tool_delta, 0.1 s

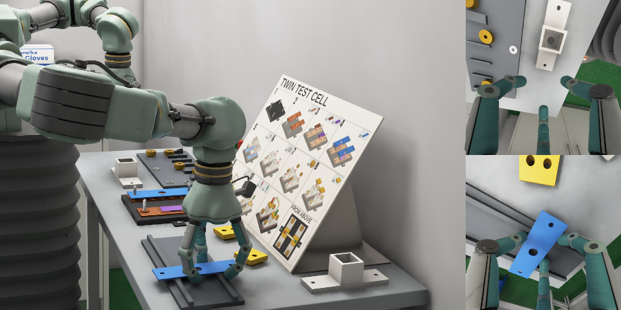R -18 510 1159, -1 100 0, 33 0 -94, 53, tips 0 -38 147, 27 18 146, -28 18 146. L -252 436 1771, 0 100 0, -46 1 -89, 64, tips 0 40 147, 34 -20 147, -34 -20 147. Base. Camera 535, 1 27 96, 100 -4 0

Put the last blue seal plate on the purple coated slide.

R500500484500500500485t500508498i498494499m502493498 L500500500500500500501t500500500i500500500m500500500 B500500500
